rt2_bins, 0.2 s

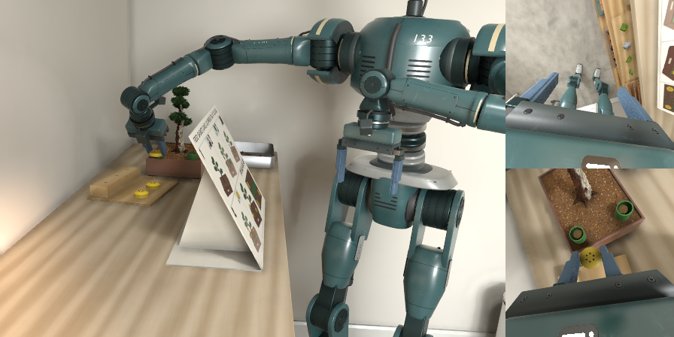R 300 -640 954, -57 -21 -79, -33 94 -1, 38. L 360 59 1019, 0 0 -100, 0 -100 0, 110. Base. Camera 1340 447 1317, -79 -55 -26, -58 81 5

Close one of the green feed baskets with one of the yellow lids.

0 108 112 139 129 129 119 173 128 128 128 128 128 128 0 128 128 128
